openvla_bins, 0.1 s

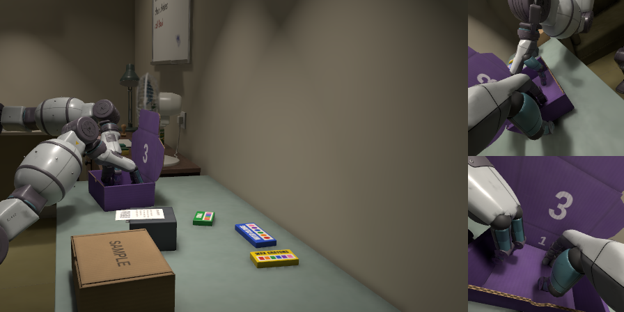R -367 126 1421, -5 95 32, 94 -6 33, 31, tips 22 32 152, 30 81 153, 6 86 153. L -441 82 1536, -4 98 18, -48 -17 86, 32, tips 21 -32 153, 30 -84 155, 6 -84 155. Base. Camera 416, 4 -98 -18

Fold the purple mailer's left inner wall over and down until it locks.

128 128 128 128 128 128 35 128 129 128 128 128 128 128 127 127 128 129 128 128 128 128 66 128 130 128 128 125 128 128 125 128 128 128 128
